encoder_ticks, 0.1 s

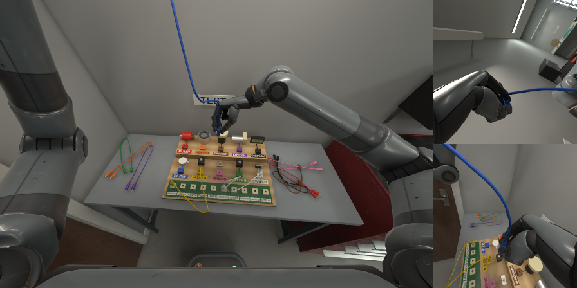R joints 52 58 -38 120 95 -64 22, 495 -14 306, -32 31 -89, 63 77 4, 0, tips 16 39 123, 25 60 125, 6 48 123, -14 42 56. L joints 64 41 3 117 84 -74 -10, 511 59 662, 53 -56 -64, -4 73 -68, 0, tips 16 -35 123, 24 -57 125, 6 -47 123, -14 -43 56. Torso joints 751. Base. Head 0 49. Camera 128 0 643, 66 0 -75, 0 -100 0
2638,2704,1620,3410,3133,1322,2296,0,16,39,123,25,60,125,6,48,123,-14,42,56,2776,2510,2086,3385,3007,1209,1938,0,16,-35,123,24,-57,125,6,-47,123,-14,-43,56,751,0,0,2048,2048,2601

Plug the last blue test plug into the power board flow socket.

2617,2697,1639,3367,3189,1325,2208,0,19,52,118,24,48,121,6,47,122,-13,42,56,2715,2524,2126,3408,3058,1142,1934,0,21,-56,115,22,-37,117,6,-47,122,-13,-43,56,749,0,0,2048,2048,2601
